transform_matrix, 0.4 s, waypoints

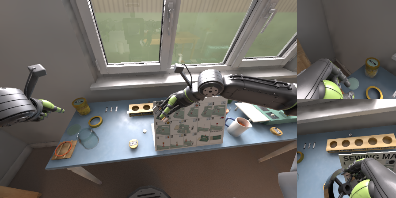R 397 -99 281, -23 68 -69, 85 -21 -49, 84, tips 15 -4 125, 20 94 125, 3 96 125, -13 88 122, -27 87 109. L 420 325 321, 48 -18 -86, -34 -94 0, 2, tips 15 -34 124, 16 -60 125, 7 -43 74, -10 -40 66, -21 -39 59. Base. Camera 105 -6 636, 73 -8 -68, -11 -99 0
right matrix: 0.480 0.847 -0.228 0.397 0.699 -0.212 0.683 -0.099 0.530 -0.487 -0.694 0.281; gripper: 0.084; thumb: 0.015 -0.004 0.125; index: 0.020 0.094 0.125; middle: 0.003 0.096 0.125; ring: -0.013 0.088 0.122; little: -0.027 0.087 0.109
left matrix: 0.810 -0.342 0.477 0.420 -0.293 -0.940 -0.176 0.325 0.508 0.002 -0.861 0.321; gripper: 0.002; thumb: 0.015 -0.034 0.124; index: 0.016 -0.060 0.125; middle: 0.007 -0.043 0.074; ring: -0.010 -0.040 0.066; little: -0.021 -0.039 0.059
base: 0.000 0.000 0.000

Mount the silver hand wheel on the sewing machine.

right matrix: 0.479 0.847 -0.228 0.397 0.695 -0.208 0.688 -0.102 0.535 -0.489 -0.689 0.282; gripper: 0.069; thumb: 0.016 0.028 0.127; index: 0.020 0.069 0.124; middle: 0.004 0.081 0.124; ring: -0.013 0.085 0.122
left matrix: 0.809 -0.341 0.478 0.420 -0.294 -0.940 -0.174 0.323 0.509 0.000 -0.861 0.322; thumb: 0.016 -0.034 0.124; index: 0.016 -0.061 0.125; middle: 0.007 -0.043 0.073
base: -0.002 -0.035 0.000
